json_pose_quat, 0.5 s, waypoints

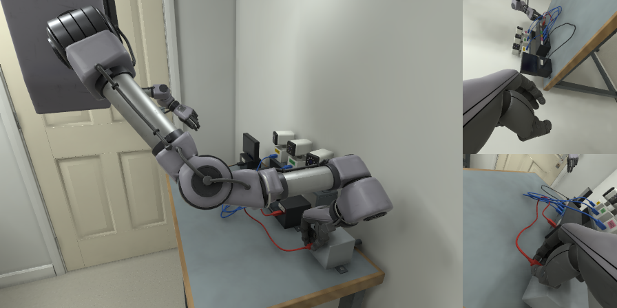R 462 -458 52, 2 1 -100, 9 100 1, 4, tips 18 40 122, 22 60 126, 5 58 125, -12 43 55, -28 40 51. L 487 425 151, 58 0 -81, -19 97 -13, 29, tips 15 -25 124, 22 -69 125, 5 -69 125, -11 -40 66, -27 -38 59. Base. Camera 22 -800 514, 46 81 -37, 87 -49 0
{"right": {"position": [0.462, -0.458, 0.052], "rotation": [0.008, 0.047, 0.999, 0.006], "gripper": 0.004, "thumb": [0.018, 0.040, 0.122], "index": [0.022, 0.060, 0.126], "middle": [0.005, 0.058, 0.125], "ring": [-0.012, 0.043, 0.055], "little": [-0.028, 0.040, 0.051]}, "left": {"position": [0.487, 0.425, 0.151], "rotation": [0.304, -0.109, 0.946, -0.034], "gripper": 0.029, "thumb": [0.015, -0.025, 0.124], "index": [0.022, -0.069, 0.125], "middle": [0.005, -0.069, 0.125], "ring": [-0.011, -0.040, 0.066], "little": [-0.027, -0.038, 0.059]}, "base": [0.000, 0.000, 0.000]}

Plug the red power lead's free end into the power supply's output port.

{"right": {"position": [0.461, -0.456, 0.053], "rotation": [0.012, 0.051, 0.999, 0.005], "gripper": 0.000, "index": [0.022, 0.061, 0.126], "middle": [0.005, 0.059, 0.125], "ring": [-0.012, 0.043, 0.056], "little": [-0.027, 0.040, 0.051]}, "left": {"position": [0.488, 0.424, 0.152], "index": [0.023, -0.069, 0.125], "ring": [-0.012, -0.041, 0.065]}}
